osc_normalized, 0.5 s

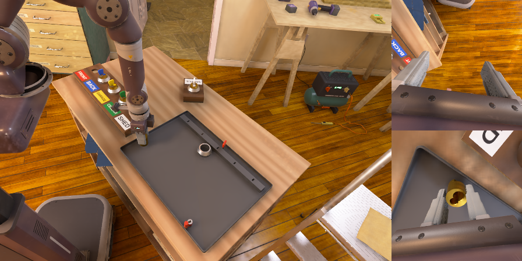R 138 -443 842, 0 0 -100, 98 -18 0, 34. L 345 59 1100, 0 0 -100, 0 100 0, 94. Base. Camera -445 -523 1555, 64 -13 -76, -12 -99 7

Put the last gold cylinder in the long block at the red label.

[0.009, 0.004, 0.166, 0.000, 0.000, 0.000, 0.52, 0.000, -0.002, 0.000, 0.000, 0.000, 0.000, -1.00, 0.000, 0.000, 0.000]
